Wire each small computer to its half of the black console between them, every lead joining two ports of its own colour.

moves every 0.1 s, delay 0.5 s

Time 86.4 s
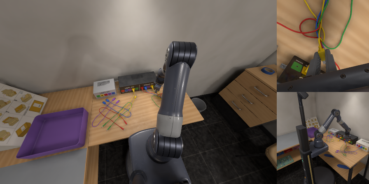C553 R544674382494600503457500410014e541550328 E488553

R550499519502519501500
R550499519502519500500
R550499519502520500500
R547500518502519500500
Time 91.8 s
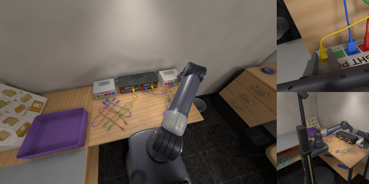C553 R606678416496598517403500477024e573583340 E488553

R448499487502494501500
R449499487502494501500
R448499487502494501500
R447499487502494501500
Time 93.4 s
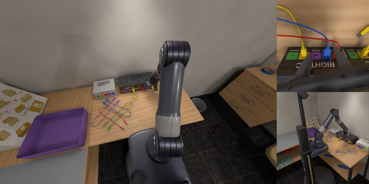C553 R521672391483595527417501445054e533548327 E488553

R449499487502494502500
R448499487502493502500
R448499487501494502500
R449499487501494503500
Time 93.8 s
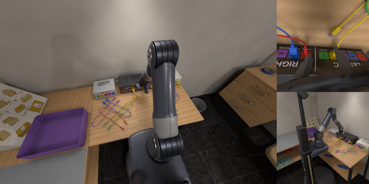C553 R498672385478594528422500437054e522547324 E488553

R448499486502494503500
R449498487502494502500
R448498487502494502500
R448499487502494502500
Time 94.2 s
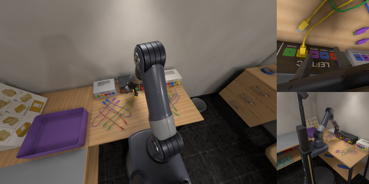C553 R475672380474592528429501430054e510547322 E488553

R449499487502494503500
R450501487501494503500
R456505489501495502500
R470512493501496502500
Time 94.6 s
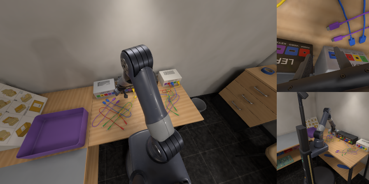C553 R452672374468591527435500424054e499549318 E488553

R484516496
R495514499
R500509500
R501504500
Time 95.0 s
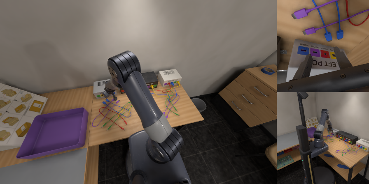C553 R429673368463589526442500418054e488553315 E488553

hold
hold
hold
hold
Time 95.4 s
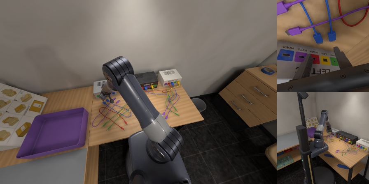C553 R423679367461588526444500417054e482559316 E488553

R502499500
hold
R502499500
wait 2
R506510498500498500476
R509520496500496499500
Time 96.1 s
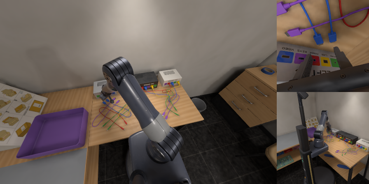C553 R423680367461588526444500417054e481560317 E488553

R507522497
R503519498500499500500
R501513499
R501507500
R501502500
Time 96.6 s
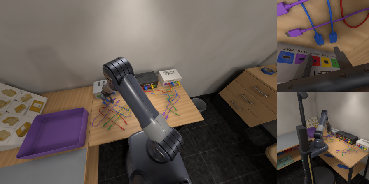C553 R424682367461588526445500416052e481561318 E488553

hold
R501500499500500500470
hold
hold
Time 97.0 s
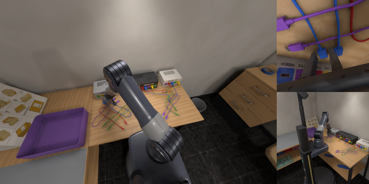C553 R425690366461589524447500415030e479566321 E488553

hold
hold
hold
hold
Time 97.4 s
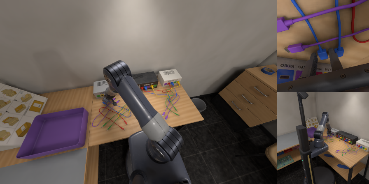C553 R425691366461589524447500415028e479566321 E488553

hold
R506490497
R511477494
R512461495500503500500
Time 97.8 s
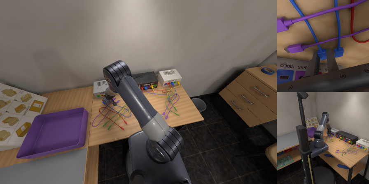C553 R425691366461589524447500415019e479566321 E488553

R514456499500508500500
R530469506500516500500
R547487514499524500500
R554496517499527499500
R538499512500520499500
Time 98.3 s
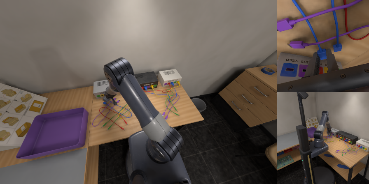C553 R428684364461589525447500415019e481562319 E488553

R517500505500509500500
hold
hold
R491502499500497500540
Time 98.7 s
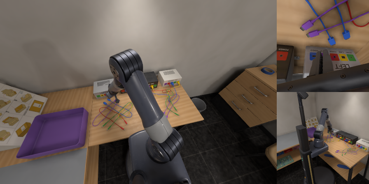C553 R443673369469589534426500433000e490551314 E488553

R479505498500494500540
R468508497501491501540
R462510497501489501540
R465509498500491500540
